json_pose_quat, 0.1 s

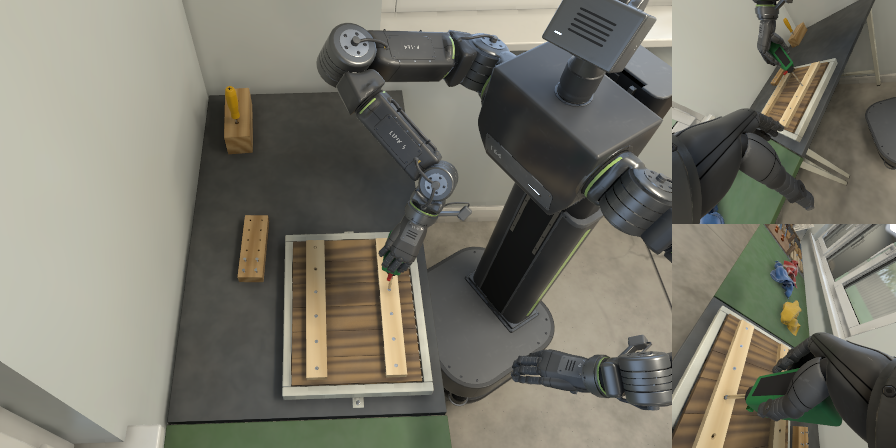R 408 6 996, 12 -18 -98, 82 57 -1, 37, tips 15 2 104, 20 51 107, 2 52 108, -12 52 103, -28 44 93. L 330 343 1018, 0 -1 -100, -50 87 -1, 81, tips 13 10 103, 18 -89 104, 3 -90 105, -11 -90 102, -24 -88 86. Base. Camera 808 406 1993, -29 -46 -84, -85 53 0
{"right": {"position": [0.408, 0.006, 0.996], "rotation": [0.097, 0.461, 0.881, -0.054], "gripper": 0.037, "thumb": [0.015, 0.002, 0.104], "index": [0.020, 0.051, 0.107], "middle": [0.002, 0.052, 0.108], "ring": [-0.012, 0.052, 0.103], "little": [-0.028, 0.044, 0.093]}, "left": {"position": [0.330, 0.343, 1.018], "rotation": [0.000, -0.258, 0.966, -0.003], "gripper": 0.081, "thumb": [0.013, 0.010, 0.103], "index": [0.018, -0.089, 0.104], "middle": [0.003, -0.090, 0.105], "ring": [-0.011, -0.090, 0.102], "little": [-0.024, -0.088, 0.086]}, "base": [0.000, 0.000, 0.000]}

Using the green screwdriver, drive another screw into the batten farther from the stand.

{"right": {"position": [0.409, 0.003, 0.986], "rotation": [0.094, 0.464, 0.879, -0.056], "gripper": 0.022, "thumb": [0.019, 0.016, 0.103], "index": [0.018, 0.040, 0.104], "middle": [0.003, 0.046, 0.106], "ring": [-0.011, 0.045, 0.101], "little": [-0.022, 0.044, 0.092]}, "left": {"position": [0.331, 0.342, 1.018], "rotation": [0.000, -0.258, 0.966, -0.002]}}
